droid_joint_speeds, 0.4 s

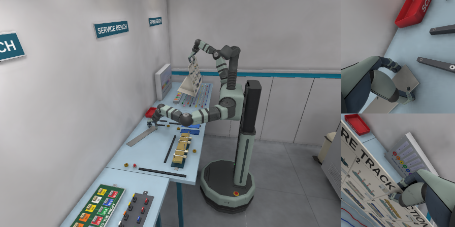R joints 164 21 -15 52 57 -82 -81, 418 -483 385, -25 0 -97, 97 0 -25, 0, tips 13 32 104, 18 41 105, 3 43 106, -10 41 102. L joints 85 35 101 69 58 12 -85, 648 180 12, 1 -1 -100, -92 39 -1, 62, tips 12 -2 104, 20 -75 106, 5 -79 105, -8 -34 53. Torso joints 671. Base. Camera 126 1380 842, 25 -84 -48, -96 -26 -6

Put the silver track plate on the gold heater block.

[0.00, 0.00, 0.00, 0.00, 0.00, 0.00, 0.00, 1.00, 0.000, 0.000, 0.000, 0.000, 0.000, 0.000, 0.000, 0.000, 0.000, 0.000, 0.000, 0.000, 0.00, 0.00, 0.00, 0.00, 0.00, 0.00, 0.00, 0.48, 0.000, -0.004, 0.002, 0.000, 0.008, 0.000, -0.001, 0.005, 0.002, 0.000, 0.000, 0.000, 0.000, 0.000, 0.000, 0.000]
